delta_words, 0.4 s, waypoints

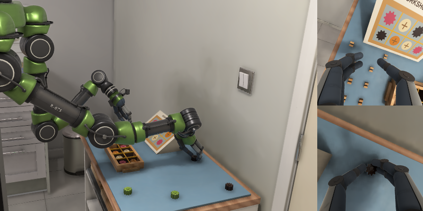R 190 649 1310, 44 85 29, 75 -17 -64, 16, tips 0 -17 144, 12 11 143, -12 21 146. L -127 583 1538, 42 90 15, 59 -15 -79, 32, tips 0 25 145, 12 -24 146, -12 -24 147. Base. Camera 683, 2 31 95, 100 -5 0

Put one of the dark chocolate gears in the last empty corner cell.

R left 17 up 22 away 2 cw 1 close 16t500504499i500500501m500490497 L left 1 near 1 close 1t500500500i500500500m500499500 B500499500
